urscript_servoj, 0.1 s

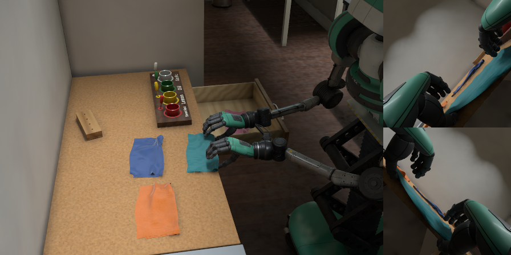R joints 9 13 -22 99 -56 -16 57, 602 -112 805, 79 0 -62, 60 23 77, 40, tips 15 19 124, 21 74 125, 4 74 125, -13 74 121, -27 76 109. L joints 34 28 -56 96 -51 -43 77, 619 53 828, 78 1 -62, -60 26 -75, 42, tips 15 -17 125, 21 -74 126, 4 -74 125, -12 -74 122, -28 -76 109. Torso joints 221. Base. Camera 841 1223 1763, -10 -82 -56, -99 13 -1
servoj([0.1586, 0.2233, -0.3797, 1.7286, -0.9756, -0.2848, 0.9966]) # right
rq_move(150) # right
set_thumb([0.015, 0.019, 0.124]) # right
set_index([0.021, 0.074, 0.125]) # right
set_middle([0.004, 0.074, 0.125]) # right
set_ring([-0.013, 0.074, 0.121]) # right
set_little([-0.027, 0.076, 0.109]) # right
servoj([0.6016, 0.4864, -0.9721, 1.6807, -0.8854, -0.7430, 1.3365]) # left
rq_move(142) # left
set_thumb([0.015, -0.017, 0.125]) # left
set_index([0.021, -0.074, 0.126]) # left
set_middle([0.004, -0.074, 0.125]) # left
set_ring([-0.012, -0.074, 0.122]) # left
set_little([-0.028, -0.076, 0.109]) # left
set_torso([0.221])
set_base([0.000, 0.000, 0.0000])

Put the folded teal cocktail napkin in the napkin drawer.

servoj([0.1688, 0.2300, -0.3864, 1.7266, -0.9600, -0.2918, 0.9917]) # right
set_thumb([0.015, 0.020, 0.124]) # right
set_middle([0.004, 0.075, 0.125]) # right
set_ring([-0.013, 0.075, 0.121]) # right
set_little([-0.027, 0.076, 0.110]) # right
servoj([0.6256, 0.4845, -0.9813, 1.6674, -0.8701, -0.7432, 1.3370]) # left
rq_move(173) # left
set_thumb([0.015, -0.020, 0.125]) # left
set_index([0.021, -0.074, 0.125]) # left
set_little([-0.027, -0.076, 0.109]) # left
set_base([0.000, 0.000, 0.0002])
